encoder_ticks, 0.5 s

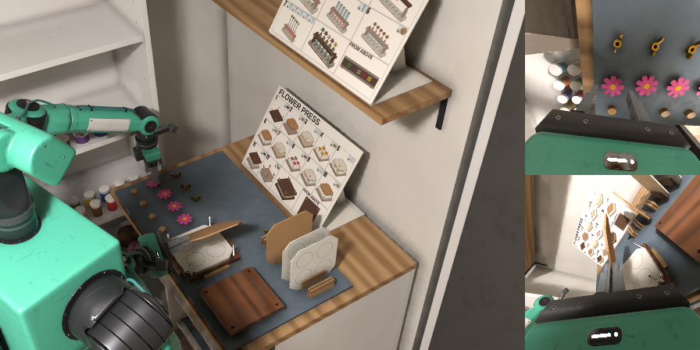R joints 16 1 -70 102 -59 -83 -56, 503 88 146, 97 -10 -21, -23 -59 -77, 3. L joints 76 43 -102 57 94 -67 -10, 703 446 57, 0 -1 -100, -40 -92 1, 55. Torso joints 770. Base. Camera -283 -822 1366, 59 49 -64, 64 -77 0
2232,2058,1257,3206,1372,1104,1416,3,2917,2540,886,2697,3112,1291,1938,55,770,0,0,2048

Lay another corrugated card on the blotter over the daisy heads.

2204,2030,1254,3085,1265,1203,1854,0,2918,2540,886,2697,3113,1291,1938,55,769,0,0,2048
